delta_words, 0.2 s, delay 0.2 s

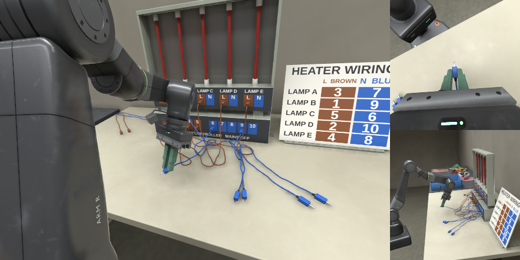R -116 355 470, -29 91 -31, -73 0 69, 12. Base. Camera 430, -4 45 89, 100 9 0

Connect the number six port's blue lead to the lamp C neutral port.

R right 26 up 40 away 41 cw 34 close 12 B500500500
